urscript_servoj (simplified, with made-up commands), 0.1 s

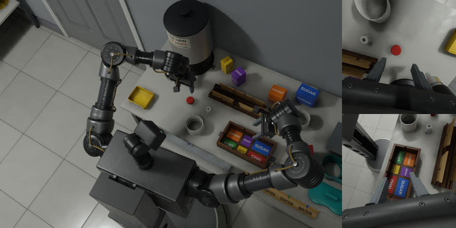R joints -25 128 29 117 -44 55 -132, 397 -311 919, -19 50 -85, 93 36 0, 50. L joints 125 9 -111 99 -70 32 -2, 499 74 878, 0 0 -100, 3 100 0, 60. Torso joints 511. Base. Camera -293 -564 2540, 34 34 -88, 44 -88 -17
right: servoj([-0.4413, 2.2406, 0.5049, 2.0474, -0.7741, 0.9580, -2.3111])
right: rq_move(138)
left: servoj([2.1821, 0.1554, -1.9350, 1.7289, -1.2166, 0.5520, -0.0377])
left: rq_move(115)
set_torso([0.511])
set_base([0.000, 0.000, 0.0000])

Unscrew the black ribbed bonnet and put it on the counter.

left: servoj([2.2553, 0.1664, -1.9676, 1.6976, -1.2167, 0.6314, 0.0843])
set_base([0.000, 0.000, 0.0002])
